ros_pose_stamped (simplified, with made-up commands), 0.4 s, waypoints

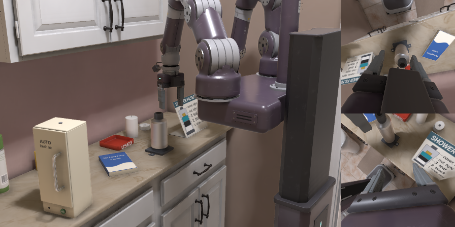R 375 -232 207, 32 44 -84, 80 -60 0, 77. L 417 -40 208, -1 0 -100, 35 94 0, 72. Base. Camera -521 1110 614, 61 -74 -29, -78 -63 -1
right_pose: {position: {x: 0.3750, y: -0.2322, z: 0.2069}, orientation: {x: -0.857, y: -0.430, z: -0.252, w: 0.129}}
right_gripper: {position: 0.0768}
left_pose: {position: {x: 0.4167, y: -0.0397, z: 0.2079}, orientation: {x: -0.177, y: -0.984, z: -0.001, w: 0.006}}
left_gripper: {position: 0.0720}
base: {forward: 0.0000, left: 0.0000, turn_left: 0.000}

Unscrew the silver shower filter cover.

right_pose: {position: {x: 0.3727, y: -0.2327, z: 0.2076}, orientation: {x: -0.857, y: -0.430, z: -0.253, w: 0.129}}
left_pose: {position: {x: 0.4143, y: -0.0402, z: 0.2089}, orientation: {x: -0.177, y: -0.984, z: -0.001, w: 0.006}}
base: {forward: 0.0618, left: 0.0036, turn_left: 0.016}
